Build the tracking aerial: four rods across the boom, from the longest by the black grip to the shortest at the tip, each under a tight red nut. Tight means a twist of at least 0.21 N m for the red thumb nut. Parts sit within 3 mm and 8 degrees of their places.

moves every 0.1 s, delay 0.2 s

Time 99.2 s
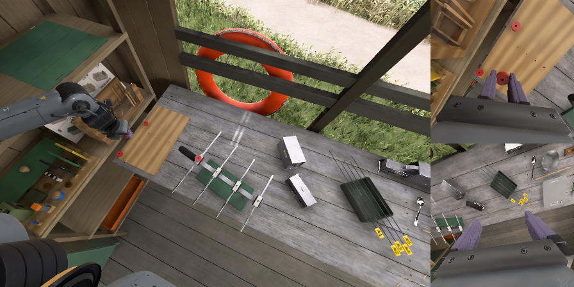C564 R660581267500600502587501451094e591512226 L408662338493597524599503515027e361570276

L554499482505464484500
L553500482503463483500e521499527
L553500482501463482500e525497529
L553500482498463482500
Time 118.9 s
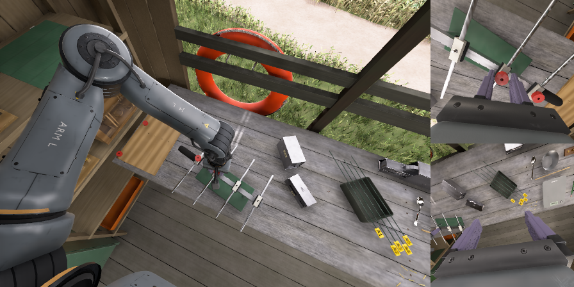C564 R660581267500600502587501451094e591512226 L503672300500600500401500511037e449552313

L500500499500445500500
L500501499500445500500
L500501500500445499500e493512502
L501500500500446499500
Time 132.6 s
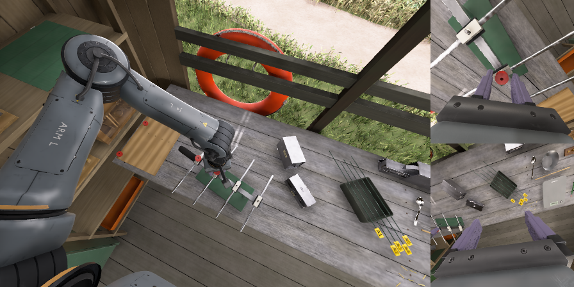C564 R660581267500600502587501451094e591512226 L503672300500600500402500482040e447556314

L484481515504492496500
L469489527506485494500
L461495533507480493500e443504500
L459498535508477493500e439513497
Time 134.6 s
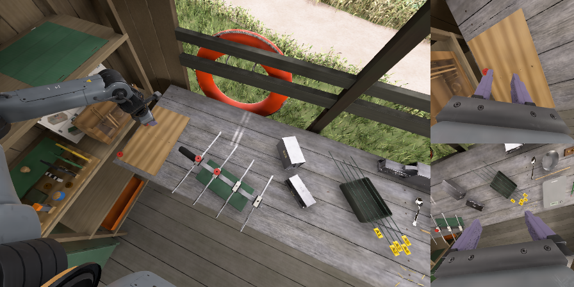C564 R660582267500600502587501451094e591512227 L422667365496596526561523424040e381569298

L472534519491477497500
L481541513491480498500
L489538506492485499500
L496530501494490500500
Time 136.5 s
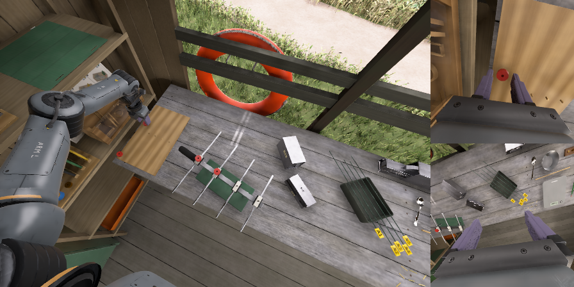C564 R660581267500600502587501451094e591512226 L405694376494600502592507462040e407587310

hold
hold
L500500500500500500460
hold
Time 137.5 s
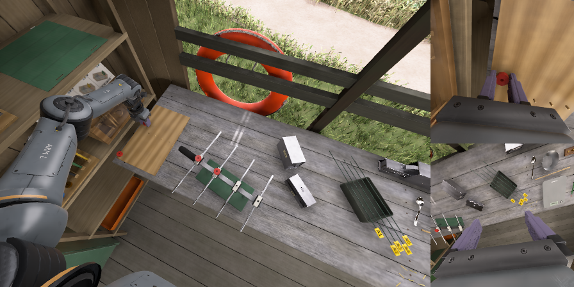C564 R660581267500600502587501451094e591512226 L405697375494600503592507462027e408589310

L500488500
L500475500501500500500
L501462501503497500500
L504455498506492500500
L511452493508488499500
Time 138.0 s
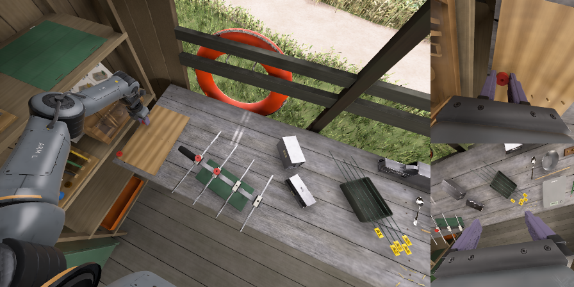C564 R660581267500600502587501451094e591512226 L405690376494600504592507462027e400581308

L517454488509485497500
L526462483510483496500
L533471478509481495500e476489483
L539481474508479493500e484494488
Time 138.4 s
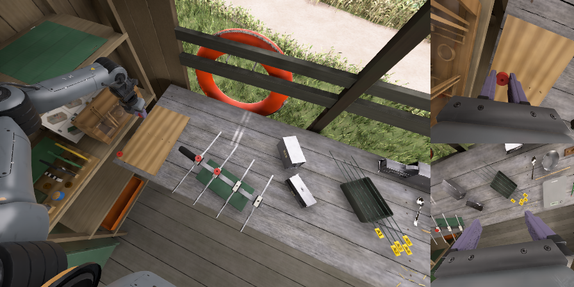C564 R660581267500600502587501451094e591512226 L411669372494598516598509483027e383571300

L542488472508478491500e491499492
L542495470507477490500e496500496
L543499470505476489500e500501501
L543500470504475487500
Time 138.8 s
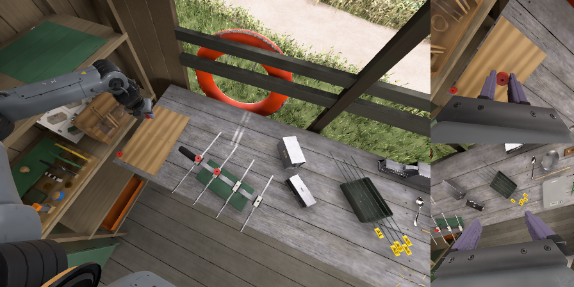C564 R660581267500600502587501451094e591512226 L428661360498596528599498515027e378569296

L543501469502474487500
L543501469500474486500
L544500470499474486500
L543501468497474486500
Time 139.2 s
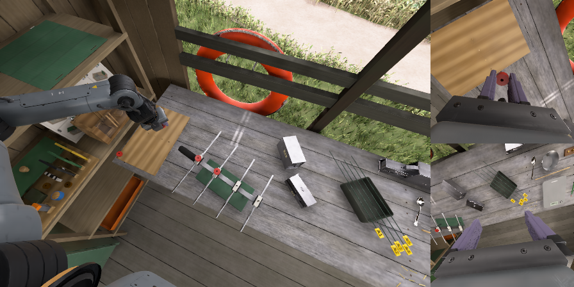C564 R660581267500600502587501451094e591512226 L447661347504594534584479551027e381571298

L543501468495473486500
L542500468494473487500e528504516
L542500468492473488500e532503517
L543501468491474490500e537505518
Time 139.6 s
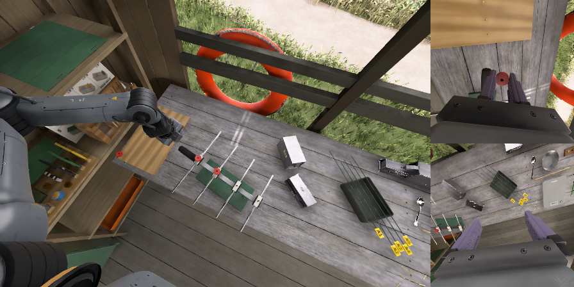C564 R660581267500600502587501451094e591512226 L466661333510594532551468580027e391574305

L542501467490474491500e541506516
L542500467490474493500e546495517
L541501467489475495500e552484516
L541500468489476497500e554482513
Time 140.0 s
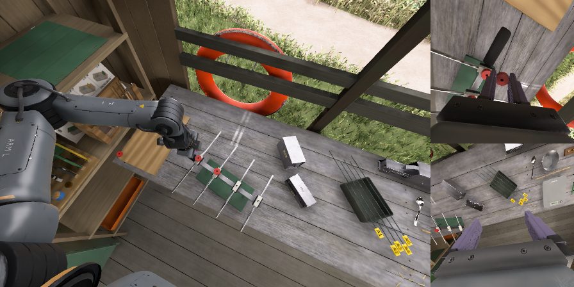C564 R660581267500600502587501451094e591512226 L485662318513596524511475596027e409575312

L541500467489477499500e557486508
L541501466490479500500e559487504
L540501467491481502500e557491499
Re499497501 L540500467491482504500e559490494
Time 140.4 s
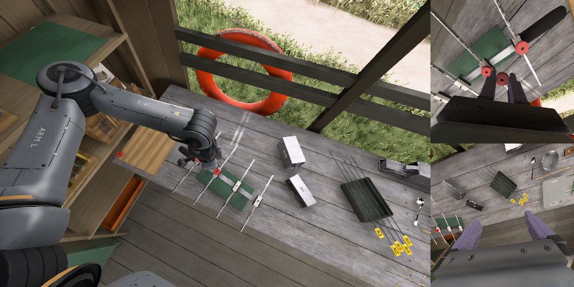C564 R660581267500600502587501451094e591512226 L503662304510599512475491596027e434568316

Re499498499 L539501468492484505500e557494490
L532503474495489504500
L524504480497493503500
L512504490499496502500
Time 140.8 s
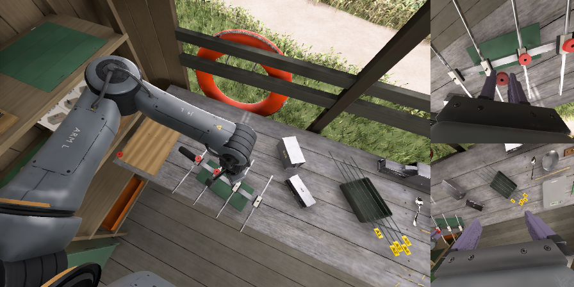C564 R660582267500600502587501451094e591512226 L521663290502600502452499588027e458567312

hold
L500500501
hold
hold
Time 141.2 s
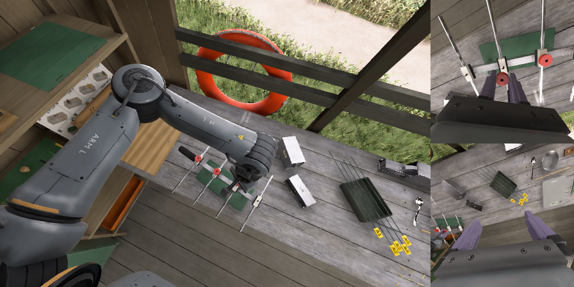C564 R660582267500600502587501451094e591512226 L525664286500600501448499585027e463568311

hold
hold
hold
L496506497
L492511495499500500500
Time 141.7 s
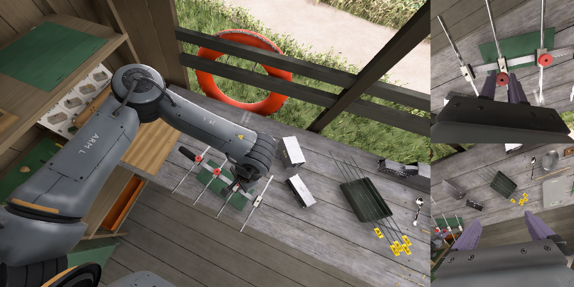C564 R660582267500600502587501451094e591512226 L525664286500600501448499585027e463568311

L494512496
L498509498
L501507500
L501506500
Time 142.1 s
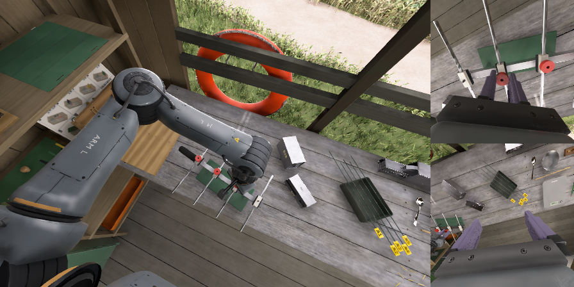C564 R660582267500600502587501451094e591512226 L523669285500600500448500585027e462572311

L500506500
L500507500
L500505500
hold
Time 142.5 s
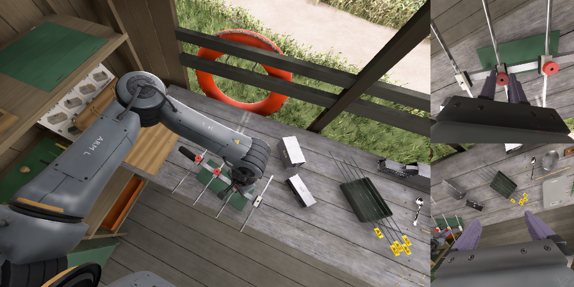C564 R660582267500600502587501451094e591512226 L523671285500600500448500585027e462573311

hold
L500502499500523500500e504492499
L500502499500547500500
L500502499500555500500
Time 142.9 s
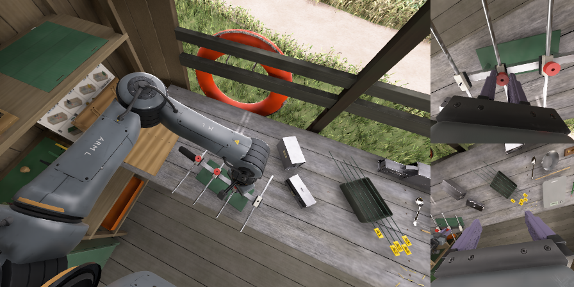C564 R660581267500600502587501451094e591512226 L523671285500600500460500592027e463572311

L500502499500555500500e506486498
L500502499500555500500
L500502499500556500500e508485496
L500502498500556500500
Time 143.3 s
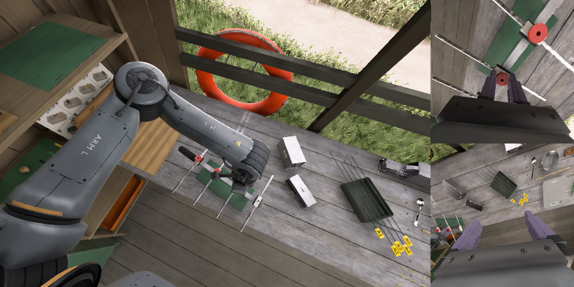C564 R660581267500600502587501451094e591511226 L523671285500600500541500591027e465565310

L500502498500556500500e507484496
L500502498500555500500
L499502498500555500500e510483493
L499501498500556500500
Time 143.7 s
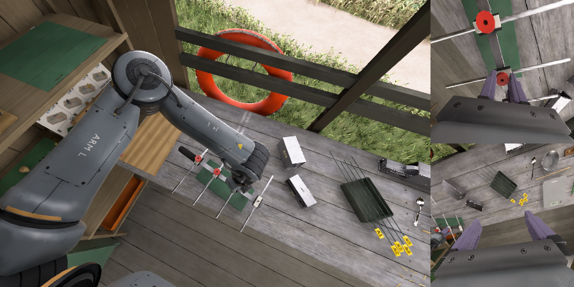C564 R660581267500600502587501451094e591512226 L523671285500600500595500531027e468558308

L499501498500556500500
L499501498500555500500e511485491
L498501498500555501500
L498501498500556501500e506493495
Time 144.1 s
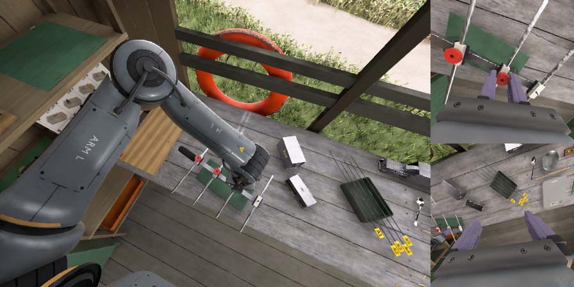C564 R660581267500600502587501451094e591512226 L524671285501600500587500450027e472551304

L498501498500556501500e501498499
L498501499500556501500e500500500
L498501499500556501500e500499500
L498501499500555501500e501497499
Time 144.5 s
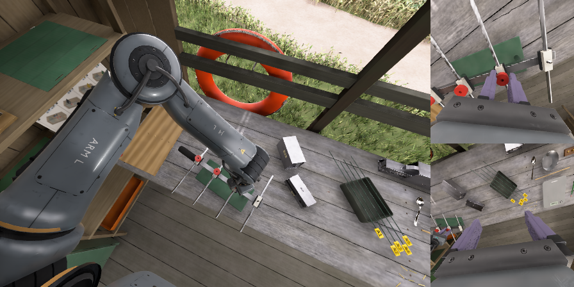C564 R660581267500600502587501451094e591512226 L524671285501600500521500402027e474549303

L498501499500555501500e501501500
L498501499500556501500e500499500
L498501500500555501500e500500500
L498501500500555501500e500501500
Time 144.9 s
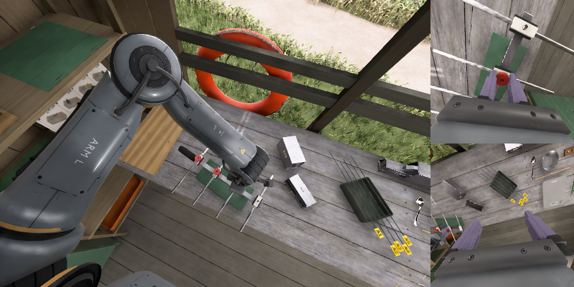C564 R660581267500600502587501451094e591512226 L524671285501600500441500419027e474549303

L498501500500555500500e501499499
L498501500500555500500
L498501500501555501500
L499501500501555501500
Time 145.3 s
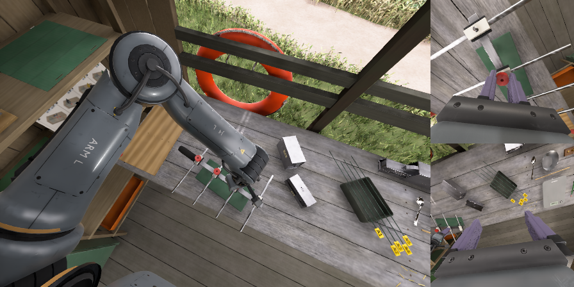C564 R660581267500600502587501451094e591511226 L524671285501600499400501490027e475547302

L499501500500551501510e513485486
L499502501500531500509
L498503501500506500500
L499503501500478501500
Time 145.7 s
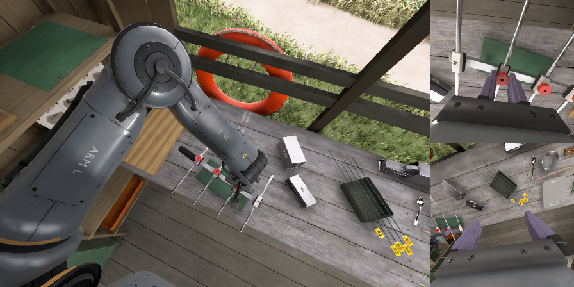C564 R660581267500600502587501451094e591511226 L524671285501600500417501555027e479541297

L500501500500456500500
L500500500500447500500
L500500500500445500500e484521516
L501500500500445500500
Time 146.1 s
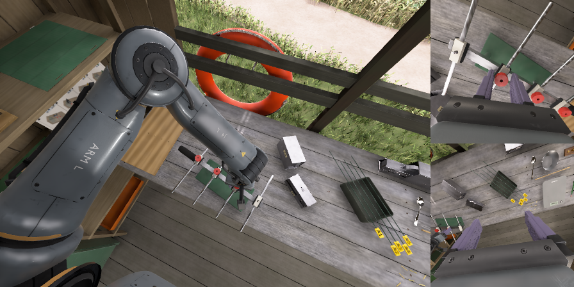C564 R660581267500600502587501451094e591511226 L523672285500600500400500504036e476546301

L500500501501445500500
L500500500500445500500
L501500499500446500500
L500500500500446500500
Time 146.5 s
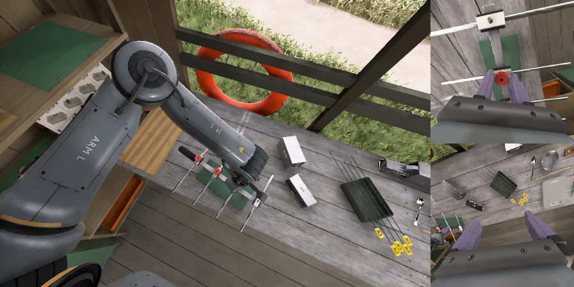C564 R660581267500600502587501451094e591511226 L523672285500600500423500436036e471553306

L500500500500446500500
L500500500500445500500
L501500500500445500500
L500500500500446500500
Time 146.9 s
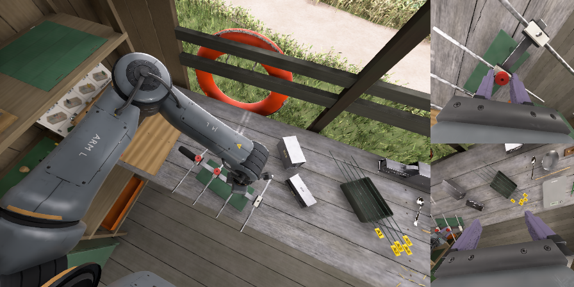C564 R660581267500600502587501451094e591511226 L523672285500600500507500400036e466563309

L500500500500446500500e495512503
L500501500500446500500e499507501
Re501502501 L500501500500446501500
L500500500500445500500e498512501
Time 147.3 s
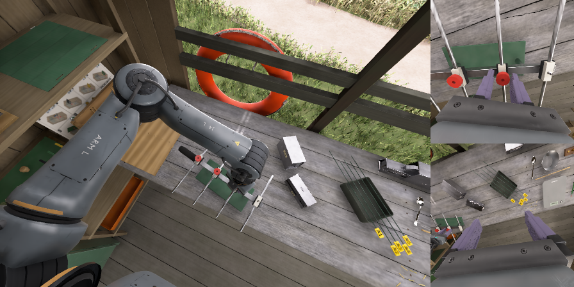C564 R660582267500600502587501451094e591512226 L523672285500600500578499438036e463569311

L500500499500445500500
L500499500500445500500
L500500500500445500500e499506500
L500501500500446500500e504496499
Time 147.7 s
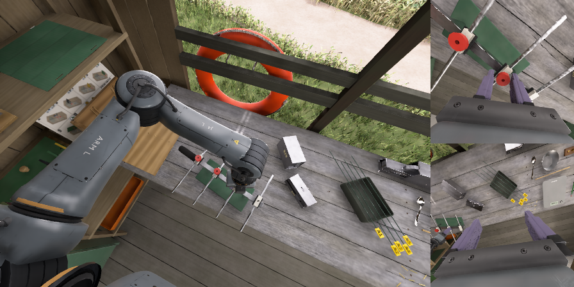C564 R660581267500600502587501451094e591512226 L523672285500600500599500517036e461574311

L501500500500446500500e503499499
L500500500500445500500e500499500
L499500500500445500500e500500500
L500500500500445500500e500502500
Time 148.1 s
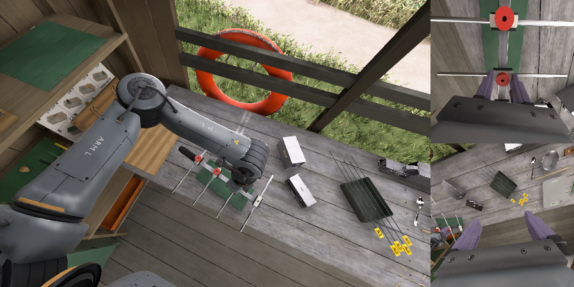C564 R660581267500600502587501451094e591512226 L523672285500600500554500584036e462574311

L500500500500445500480e500500500
L500500500500446500500e500502500
L500500500500450500500
L500500500499468500500
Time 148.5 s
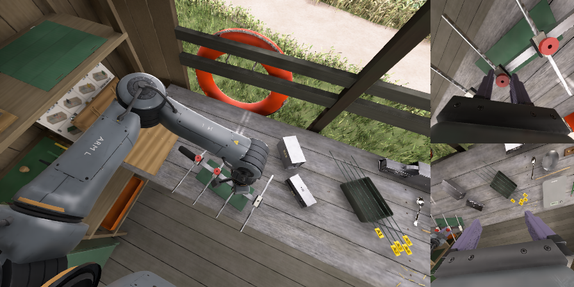C564 R660581267500600502587501451094e591512226 L523672285500600500474500596036e462574311

hold
hold
hold
hold
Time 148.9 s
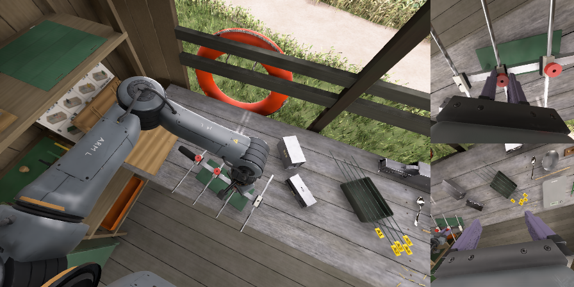C564 R660581267500600502587501451094e592512226 L523672285500600500448500585025e461576311

hold
L500500500500523500500
L500500500500546500500e506487499
L500500500500554500500
L500500500500555500500
L500500500500555500500e507483498
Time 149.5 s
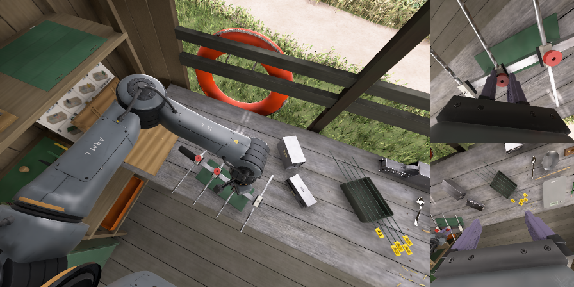C564 R660581267500600502587501451094e591512226 L523672285500600500490500599025e462572311

L500500499500555500500
L500500499500555500500
L500500499500555500500
L499500499500555500500e509483495
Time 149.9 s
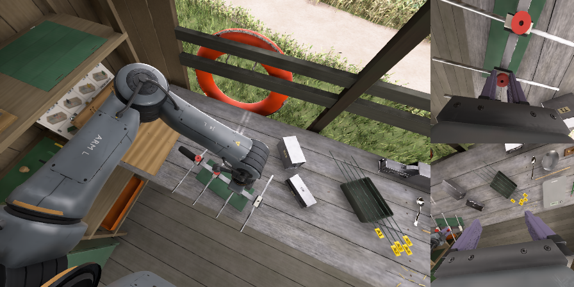C564 R660581267500600502587501451094e591512226 L523672285500600500559500581025e464567310

L499500498500555500500
L499500498500554500500
L499500498500555500500
L498500498500555500500e509482493
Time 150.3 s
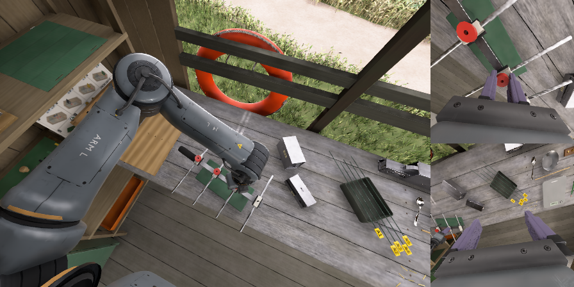C564 R660581267500600502587501451094e591512226 L523672285500600500600500500025e468559308

L498500498500555500500
L497500499500555501500
L497500499500555501500
L497499499500555501500e504491496
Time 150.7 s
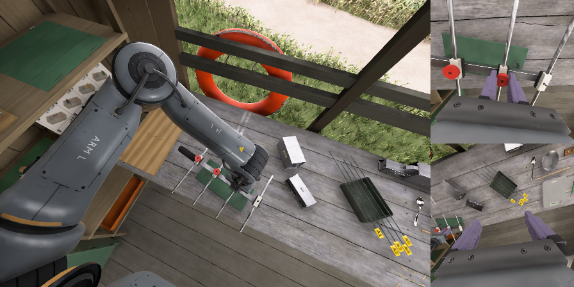C564 R660581267500600502587501451094e591512226 L524672285501600500566500425025e472552305

L497499499500555501500
L497499500500555501500e501497499
L497499500500555501500e498502502
L497499500500555501500e500499500
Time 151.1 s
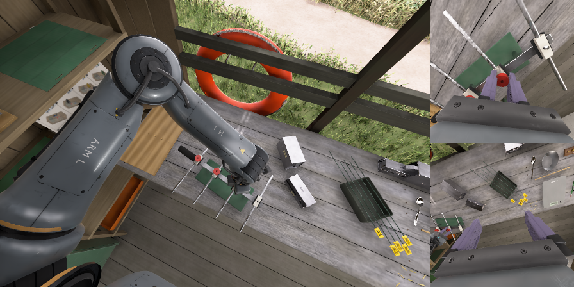C564 R660581267500600502587501451094e591512226 L524672285501600500499500400025e474549303

L497499501501555501500e498499501
L497499501501555500500e499499500
L497499501500554500500e500497499
L497499501500554501500
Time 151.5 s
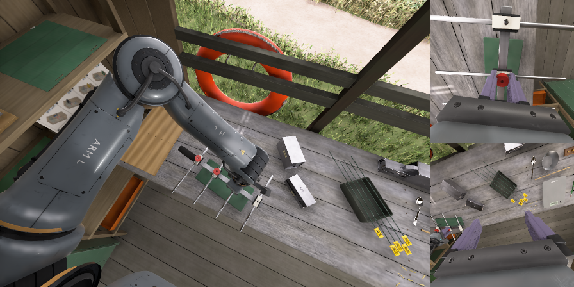C564 R660581267500600502587501451094e591512226 L524672285500600500419500442025e474549303

L498499502501555501500
L498499502501555500500
L498499502500551500511e512482486
L498499502500531501500
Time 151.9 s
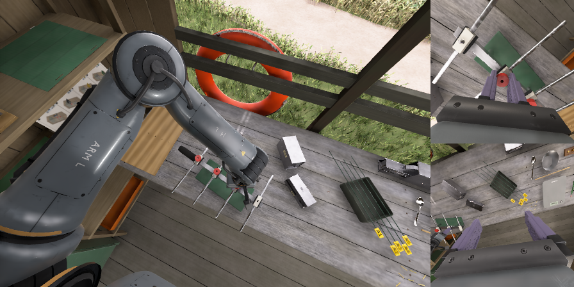C564 R660581267500600502587501451094e591512226 L524672284500600500401500511025e476546301

L499499502501506501500
L500499501501478500500
L500500500500456500500e492510509
L500500500500446500500
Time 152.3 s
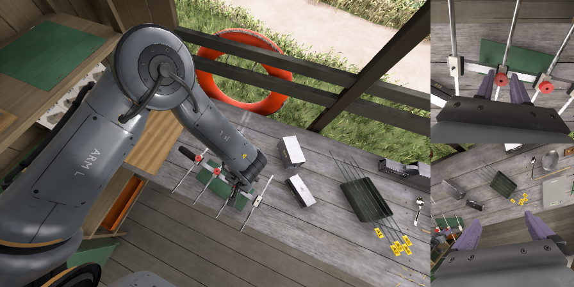C564 R660581267500600502587501451094e591512226 L523672285500600500414500551036e479543298

L501500500500445500500e482524518
L500500499500445500500
L499500500501445500500
L500500500501446500500
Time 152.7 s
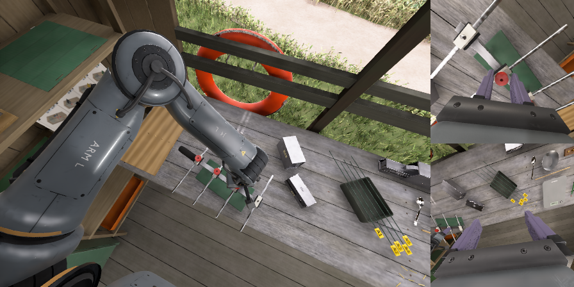C564 R660581267500600502587501451094e591512226 L523672285500600499404500473036e472551305

L501501500500446500500
L500500500500446500500
L500500500500445500500
L500500500500445500500
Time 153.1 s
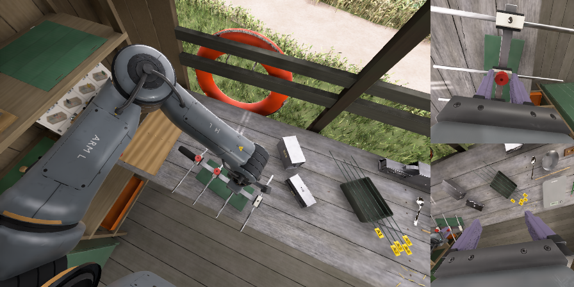C564 R660581267500600502587501451094e591512226 L523672285500600500455500411036e468559308

L500500500500445500500
Re501500500 L500500499500446500500e495513503
L500500500501446500500
L500500500501445500500e497512502
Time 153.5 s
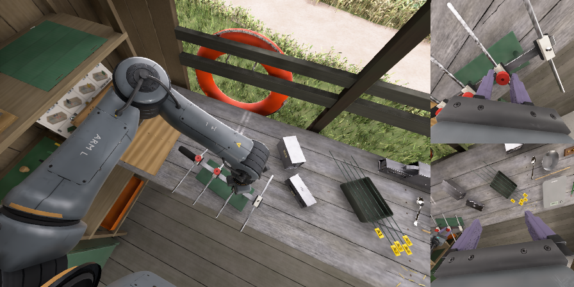C564 R660581267500600502587501451094e592512226 L523672285500600499537499407036e465566310

L501500500500445500500e498508501
L501500500500446500500
L500500500500446500500
L500501499500445500500
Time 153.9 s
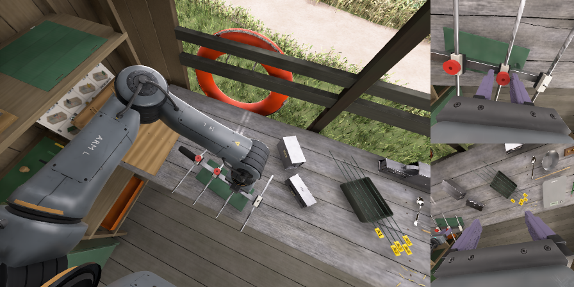C564 R660581267500600502587501451094e591512226 L523672285500600500594500465036e463571311

L500500500500445500500e499507500
L500500500500446500500e501496500
L500500500500446500500e501496500
L500500500500445500500e500501500
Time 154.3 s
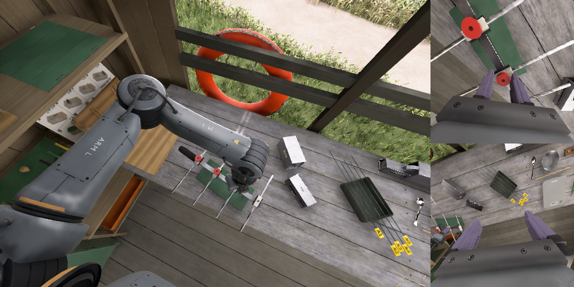C564 R660581267500600502587501451094e591512226 L523672285500600500593500537036e462575311

L500500500500445500500e500499500
L500500500500445500500
L500500500500446500480e500499500
L500500500500445500500e501498500
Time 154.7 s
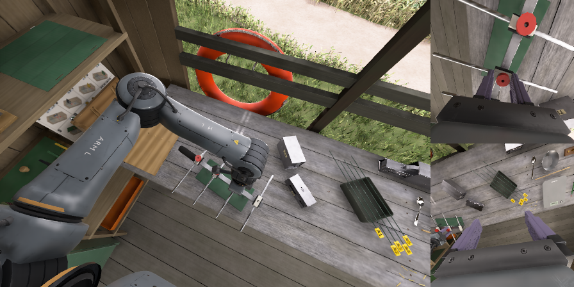C564 R660581267500600502587501451094e591512226 L523672285500600500525500597036e461575311

L501499500500449500500
L500500500500469500500
L500500500500489500500
hold
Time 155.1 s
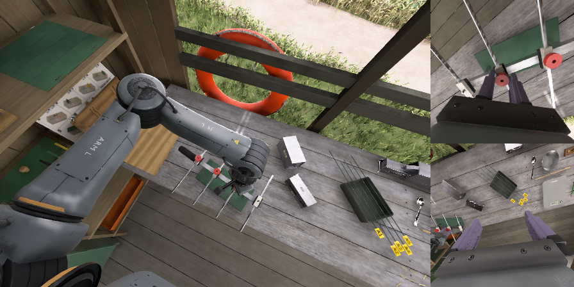C564 R660581267500600502587501451094e592512226 L523672285500600500456500590027e461575311

hold
hold
hold
L500500500500524500500
L500500500500547500500e505488499
